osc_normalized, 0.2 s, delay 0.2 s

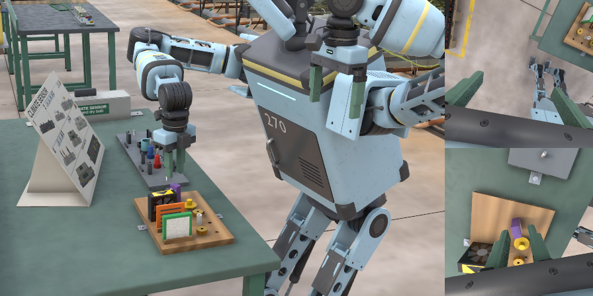R 401 -94 99, 0 0 -100, -96 -29 0, 30. L 282 368 402, 0 0 -100, 0 -100 0, 110. Base. Camera 1077 1249 754, -49 -79 -36, -86 51 4

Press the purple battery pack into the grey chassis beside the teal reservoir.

[0.000, 0.005, -0.001, -0.005, 0.005, -0.005, 0.46, 0.000, 0.000, 0.000, 0.000, 0.000, 0.000, -1.00, 0.000, 0.000, 0.000]
